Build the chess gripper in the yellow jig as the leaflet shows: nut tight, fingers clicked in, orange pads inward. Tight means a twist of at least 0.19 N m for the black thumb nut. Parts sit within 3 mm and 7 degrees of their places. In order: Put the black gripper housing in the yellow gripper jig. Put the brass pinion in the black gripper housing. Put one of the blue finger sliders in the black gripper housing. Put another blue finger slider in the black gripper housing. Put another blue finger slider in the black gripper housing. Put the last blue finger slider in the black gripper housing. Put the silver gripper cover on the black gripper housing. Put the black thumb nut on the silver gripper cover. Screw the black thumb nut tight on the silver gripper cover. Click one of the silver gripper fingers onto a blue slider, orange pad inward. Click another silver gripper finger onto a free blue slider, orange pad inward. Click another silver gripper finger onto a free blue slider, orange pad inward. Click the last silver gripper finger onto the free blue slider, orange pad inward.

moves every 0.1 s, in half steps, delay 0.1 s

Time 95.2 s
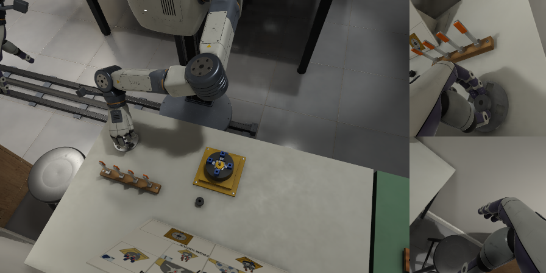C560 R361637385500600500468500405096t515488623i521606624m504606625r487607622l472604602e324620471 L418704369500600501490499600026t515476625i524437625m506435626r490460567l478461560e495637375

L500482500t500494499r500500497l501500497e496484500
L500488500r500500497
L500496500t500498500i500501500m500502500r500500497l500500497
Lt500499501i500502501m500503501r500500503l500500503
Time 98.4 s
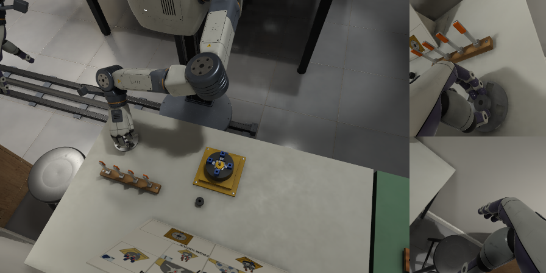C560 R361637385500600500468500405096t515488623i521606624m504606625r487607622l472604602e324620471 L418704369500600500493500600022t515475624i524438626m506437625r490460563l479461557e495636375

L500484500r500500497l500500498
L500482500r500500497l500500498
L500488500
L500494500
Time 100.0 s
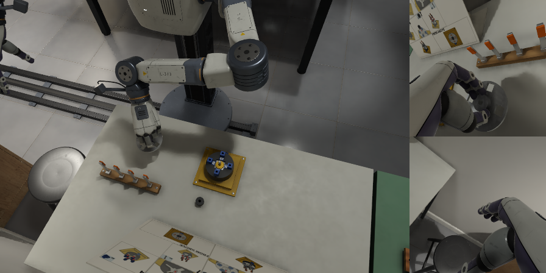C560 R361637385500600500468500405096t515488623i521606624m504606625r487607622l472604602e324620471 L447687358499600499478500598022t515474624i524438626m506436625r490457556l478458551e521626373

L594476464500486498500e584484519
L595478462500484500500e584488525
Re500500500 L597480462500484500500e585492529
L599482462500484500500e583494533
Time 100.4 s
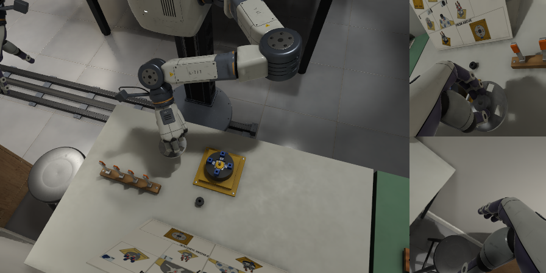C560 R361637385500600500468500405096t515488623i521606624m504606625r487607622l472604602e325621471 L467682350499600500467500594022t515474624i524438626m506436625r490457556l478458551e540623377

L597486462500486500500e578494537
L599492462500486500500
L594494464500484500500
L584504467500486498500
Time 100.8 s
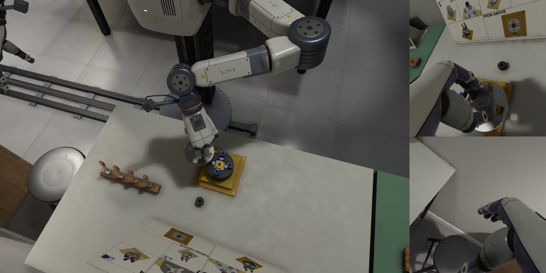C560 R361637385500600500468500405096t515488623i521606624m504606625r487607622l472604602e324621471 L489679343499600500457500590022t515474624i524438626m506436625r490457556l478458551e557622386

L567514473498490498500
L540520484498494500500
L517524494
L504518498
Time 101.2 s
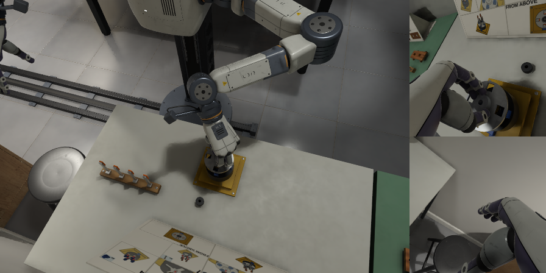C560 R362637385500600500468500405096t515488623i521606624m504606625r487607622l472604602e324621471 L501682338499600499451500587022t515474624i524438626m506436625r490457556l478458551e566624392

hold
hold
hold
L500502502e500494500
L500506502498500502500e504498502
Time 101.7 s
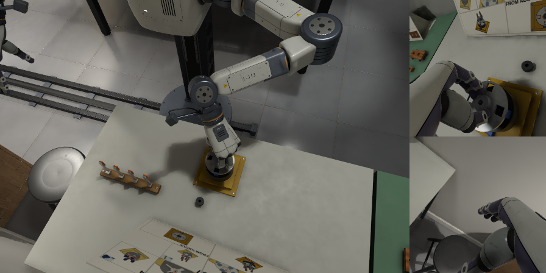C560 R361637385500600500468500405096t515488623i521606624m504606625r487607622l472604602e324621471 L501684338499600499451501587022t515474624i524438626m506436625r490457556l478458551e566625392

L498506500496502502500e504502502
L500506500e504502502
L500506502
L500508502
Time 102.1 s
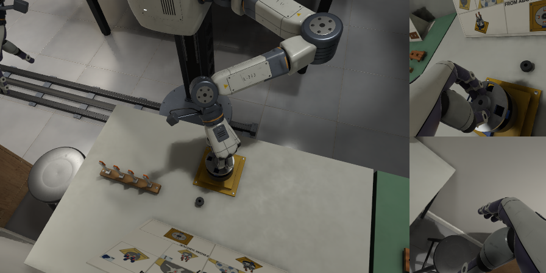C560 R361637385500600500468500405096t515488623i521606624m504606625r487607622l472604602e324620472 L501685338499600497452502588022t515474624i524438626m506436625r490457556l478458551e567625392

L500508500
L500506500
hold
L500502500
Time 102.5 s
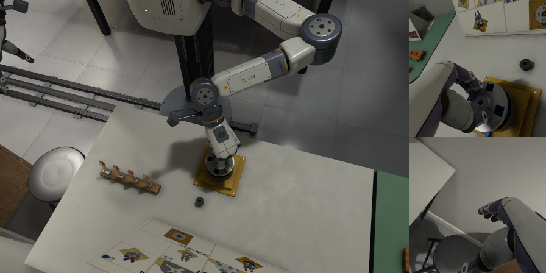C560 R361637385500600500468500405096t515488623i521606624m504606625r487607622l472604602e324620471 L501687338499600497452502588022t515474624i524438626m506436625r490457556l478458551e566626392

L500502500
L500502500
hold
L500500500
hold
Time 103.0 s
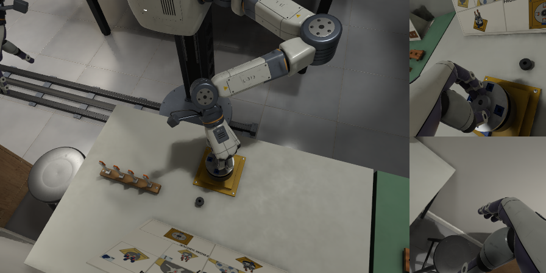C560 R361637385500600500468500405096t515488623i521606624m504606625r487607622l472604602e324620471 L501687338499600497452502588022t515474624i524438626m506436625r490457556l478458551e566626392

hold
L500500500
L500502500500500502500
hold
L500502500
L500504500
L500506500
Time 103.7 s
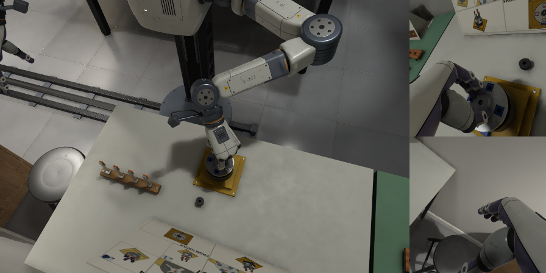C560 R361637385500600500468500405096t515488623i521606624m504606625r487607622l472604602e324620471 L501688338498600497452501588022t515474624i524438626m506436625r490457556l478458551e567626392

L500508500
L500508500
L500506500
hold
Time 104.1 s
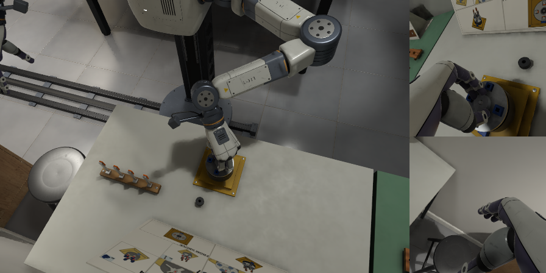C560 R361637385500600500468500405096t515488623i521606624m504606625r487607622l472604602e324620471 L501690338498600497452502588022t515474624i524438626m506436625r490457556l478458551e566627392

hold
hold
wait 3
L500502500t500494499i499504499m500502500
L500504500t499500500i500500501m500501500
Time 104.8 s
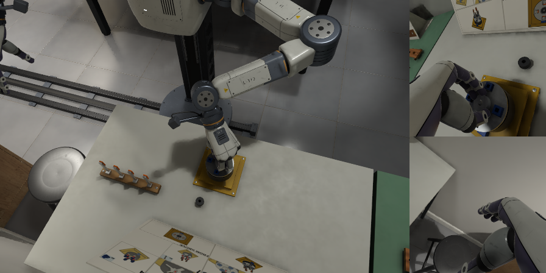C560 R361637385500600500468500405096t515488623i521606624m504606625r487607622l472604602e324620471 L501690338498600497452502587022t515474624i524439626m506437625r490457556l478458551e566627392

L500502500t500502500i500498500m500498500
L500500500t500504500i500495500m500495500
L500488498t500509500i500484499m500488500r500501502l500501501
L497474494500498500500t500508500i500483499m500487500r500503503l501502505
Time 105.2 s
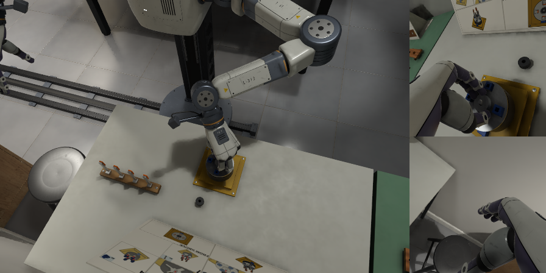C560 R361637385500600500468500405096t515488623i521606624m504606625r487607622l472604602e324620471 L501690338498600497452502588026t515477624i524437626m506435625r490457556l478458551e566627392

L483476474500492500500t500503500i500485499r500502506l500501504
L469490452502484498500i500497500m501498500r500501504l501502504e448488462
L455510433504478498500i500503500l500501504
L446526420502474498500m500502500r500500502l501501504
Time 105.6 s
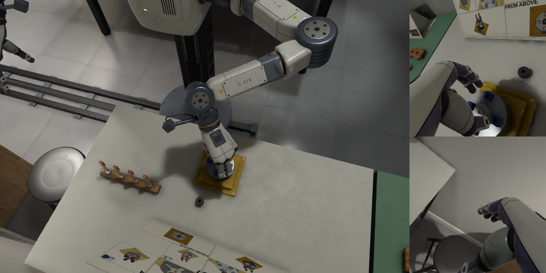C560 R362636386500600500468500405096t515488623i521606624m504606625r487607622l472604602e324620471 L498686333498600498446501584046t515483624i524420625m506423625r490460561l478460555e561625388

L447544418502474498500m500501500r500500502
L454552427502476498500r500500502
L467552448500482498500r500500502
L481546472498490500500r500500502e453518487
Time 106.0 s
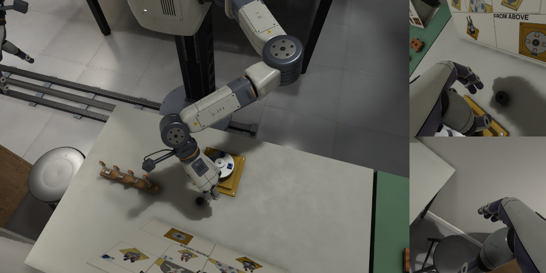C560 R361637385500600500468500405096t515488623i521606624m504606625r487607622l472604602e324620471 L487694316500600501432499573043t515482624i524424625m506424625r490460563l479461559e540629377

L495526489r500500502
L500508498
L500502500500500500500
hold
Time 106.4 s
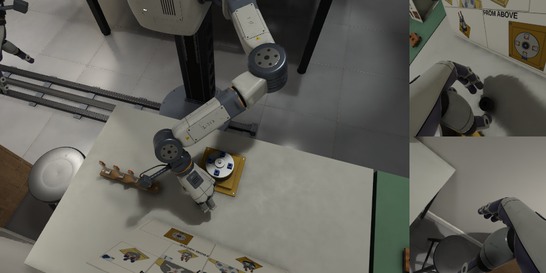C560 R361637385500600500468500405096t515488623i521606624m504606625r487607622l472604602e324620471 L485700312500600500428500570043t515482624i524424625m506424625r490460566l479461559e534632376

L500500500
Lt500495500i500504500m500505500
L500502500
L500506500i500504500m500505500
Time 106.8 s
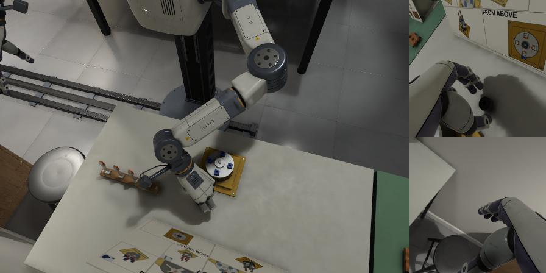C560 R361637385500600500468500405096t515488623i521606624m504606625r487607622l472604602e324620472 L485700312500600500428500570041t515481624i524425625m506425625r490460566l479461559e534632376

L500508500t500496500i500504500m500505500
L500508498t500496500i500504500m500505500
L500512498t500496500i500504500m500505500
L500516500t500496500i500504500m500505500
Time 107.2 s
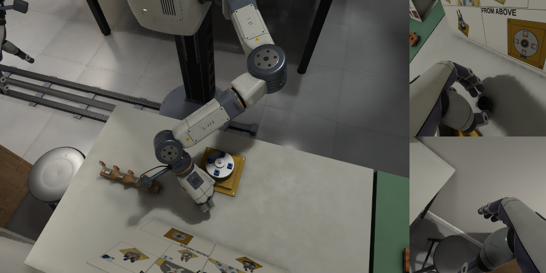C560 R361637385500600500468500405096t515488623i521606624m504606625r487607622l472604602e324620472 L485701312500600500428500570031t515476624i524430625m506431625r490460566l479461559e534633376

L500514500t500496500i500504500m500505500
L500510500t500496500i500504500m500505500
Lt500501500i500504500m500499500
Li500504501
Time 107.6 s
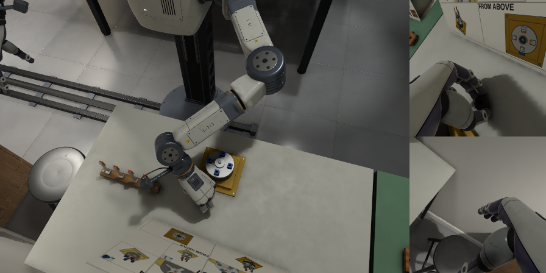C560 R361637385500600500468500405096t515488623i521606624m504606625r487607622l472604602e324620472 L485704312500600500428500570022t515473625i524436625m506437626r490460566l479461559e533634376

Li500504501
Lt500498500i500501500m500501500
Lt501492498i499502498m500504499r500500499
Lt501490498i499502498r500500497l500500498
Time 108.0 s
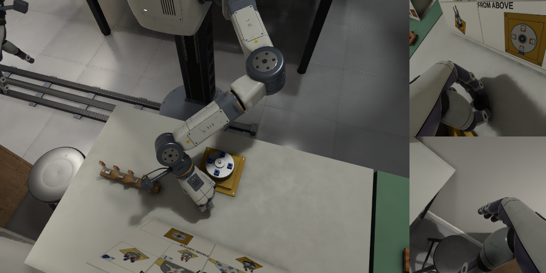C560 R361637385500600500468500405096t515488623i521606624m504606625r487607622l472604602e324620472 L485705312500600500428500570022t515474625i524439626m506436625r490460566l479461559e533634376

L500494500t501492498l501500497
L500488500t500492498i500504499m500504498r500500497
L500484500t500491498i500505499m500505498r500500497l501499497
L500482500
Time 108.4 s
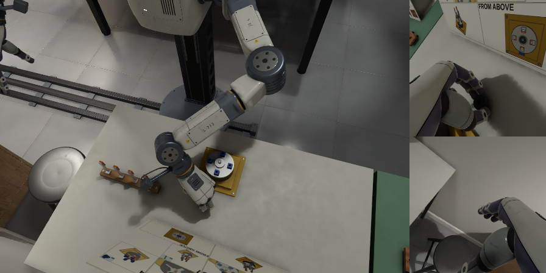C560 R361637385500600500468500405096t515488623i521606624m504606625r487607622l472604602e324620472 L485704312500600500428500570019t515472624i524438625m506437625r490460563l479461557e533634376

Lt501490498r500500497l500500498
Lm499505498r500500497l500500498
L500500500m499506498l500500498
Lt501489497i499505498r500499498l500499498
